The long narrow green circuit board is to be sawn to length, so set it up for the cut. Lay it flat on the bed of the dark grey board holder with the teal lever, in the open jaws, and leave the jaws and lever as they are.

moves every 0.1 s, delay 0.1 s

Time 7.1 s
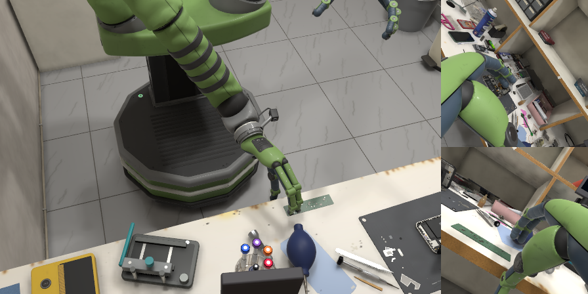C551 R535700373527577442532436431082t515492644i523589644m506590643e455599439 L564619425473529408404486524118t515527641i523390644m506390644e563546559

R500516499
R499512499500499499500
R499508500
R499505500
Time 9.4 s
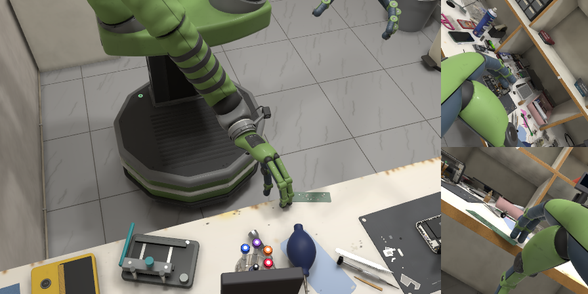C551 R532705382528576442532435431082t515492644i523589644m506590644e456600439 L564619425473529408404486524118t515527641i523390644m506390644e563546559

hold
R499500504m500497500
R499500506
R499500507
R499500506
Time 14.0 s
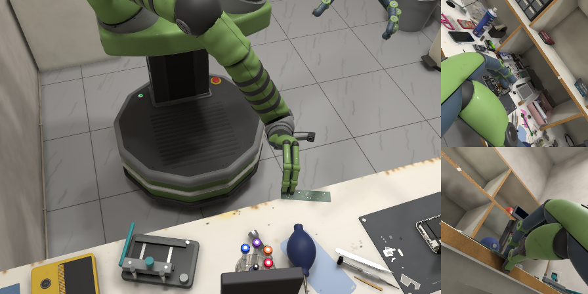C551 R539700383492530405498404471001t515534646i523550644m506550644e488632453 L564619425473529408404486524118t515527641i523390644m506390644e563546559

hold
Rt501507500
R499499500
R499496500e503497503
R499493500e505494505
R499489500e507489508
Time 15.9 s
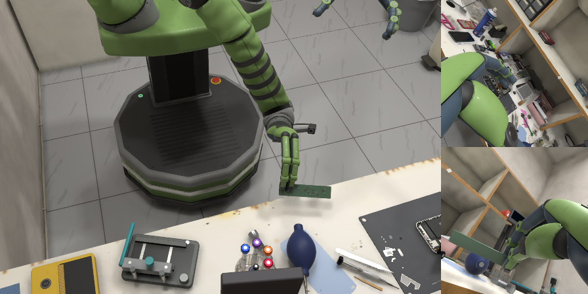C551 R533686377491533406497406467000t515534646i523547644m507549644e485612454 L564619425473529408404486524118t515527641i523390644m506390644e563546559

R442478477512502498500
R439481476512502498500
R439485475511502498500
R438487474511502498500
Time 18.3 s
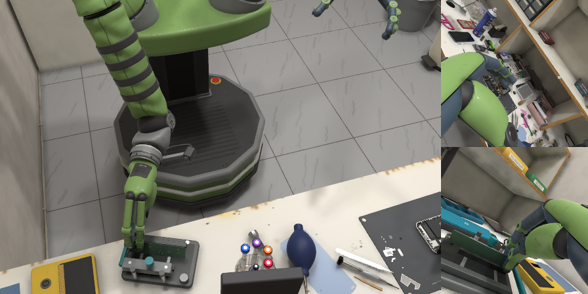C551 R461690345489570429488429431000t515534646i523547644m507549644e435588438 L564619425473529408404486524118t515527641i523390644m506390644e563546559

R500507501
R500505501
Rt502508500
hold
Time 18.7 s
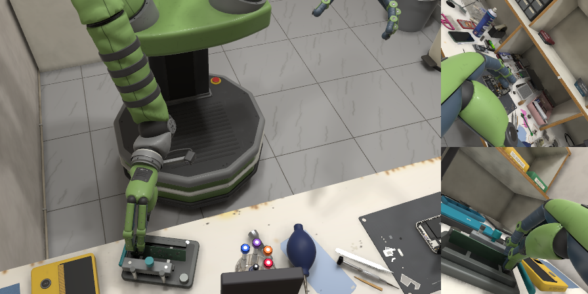C551 R461692345489570429488428431000t515534646i523547644m507549644e436590437 L564619425473529408404486524118t515527641i523390644m506390644e563546559

hold
hold
R499497501t501504500i499497499m500498499
R499496501t500500499i500499500m500499500
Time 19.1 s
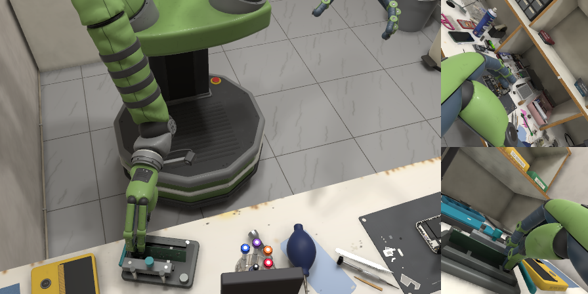C551 R461692345489570429488428431000t516534646i523548644m507549644e436590437 L564619425473529408404486524118t515527641i523390644m506390644e563546559

R499495501t500499500i500501500m500501500
R500495502t500499501i500502500m500502500
R500494503t500498501i500502500m500503500
R501493504t500497501i500503500m500503500
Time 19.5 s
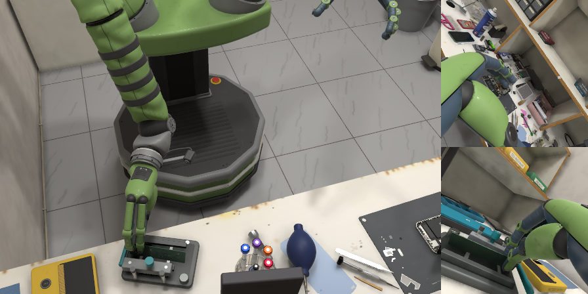C551 R461691345489570429488428431003t516532647i523550644m507551644e435589438 L564619425473529408404486524118t515527641i523390644m506390644e563546559

R500493505t500495500i500505500m500505500
R501493507
R500494508
R501495509t499499500
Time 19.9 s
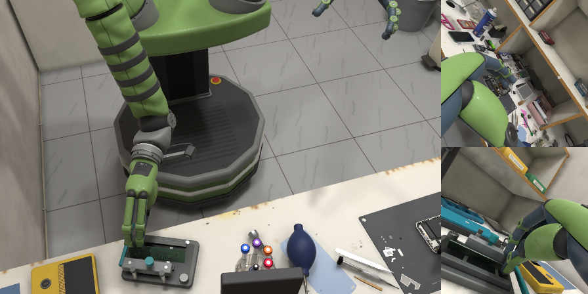C551 R461689347489570429488428431012t516528647i523555644m507556644e435587439 L564619425473529408404486524118t515527641i523390644m506390644e563546559

R500497509
R500498509
R500499506m499500500
hold
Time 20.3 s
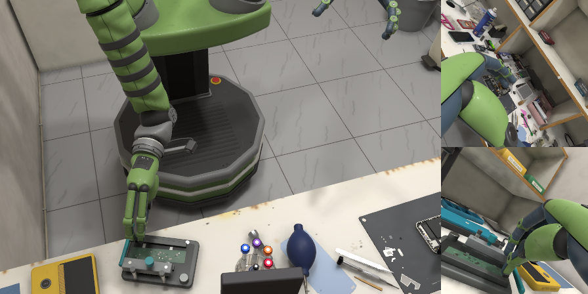C551 R461688349489570429488428431013t515527647i523555644m506556644e435586440 L564619425473529408404486524118t515527641i523390644m506390644e563546559

hold
hold
R499485503t500496500i500504500m500503500
R499471506t500490500i500509500m500508500
R498452513502499500500t500486500i500514500m500513500
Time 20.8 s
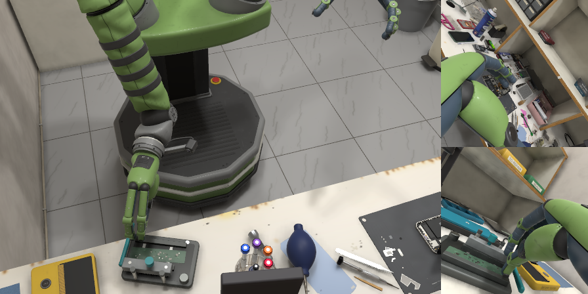C551 R461686350489570429488428431017t515525647i523557644m506557644e434583442 L564619425473529408404486524118t515527641i523390644m506390644e563546559

R498445521504498500500t500483499i500516500m500516500
R498442531505498500500t500487499i500512500m500513500
R499446539506498499500
R499455543506498499500
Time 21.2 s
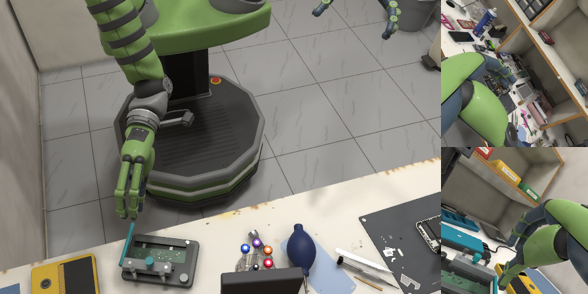C551 R461668357490572432490431428053t515507646i523575644m506575644e426567455 L564619425473529408404486524118t515527641i523390644m506390644e563546559

R499465541
R499476535503499500500
R500484527503499500500
R499490516
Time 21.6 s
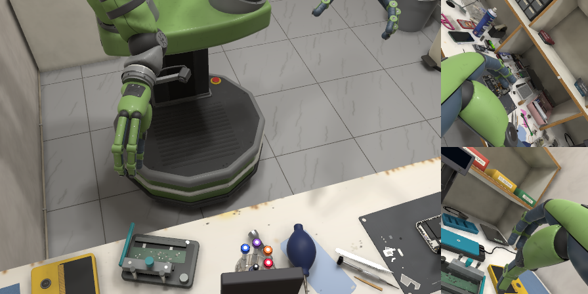C551 R461657371492576435490435425056t515505646i523576644m506577644e420557466 L564619425473529408404486524118t515527641i523390644m506390644e563546559

hold
hold
hold
hold
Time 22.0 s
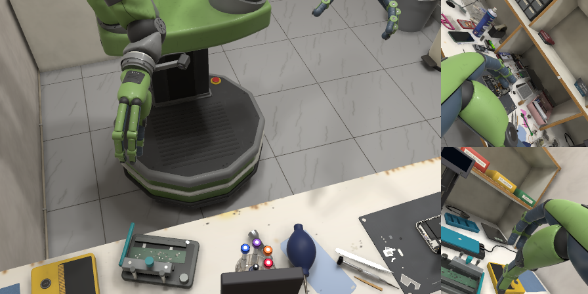C551 R461655374492577437491436424056t515505646i523576644m506577644e419556468 L564619425473529408404486524118t515527641i523390644m506390644e563546559

hold
hold
hold
hold
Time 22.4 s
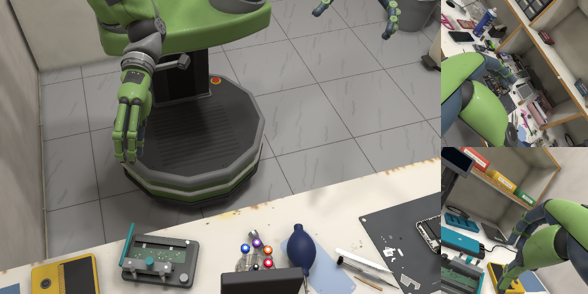C551 R461655374492577437491436424056t515505646i523576644m506577644e419556468 L564619425473529408404486524118t515527641i523390644m506390644e563546559

hold
hold
hold
hold
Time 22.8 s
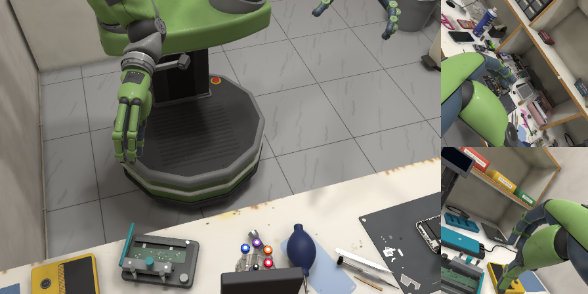C551 R461655374492577437491436424056t515505646i523576644m506577644e419556468 L564619425473529408404486524118t515527641i523390644m506390644e563546559

done
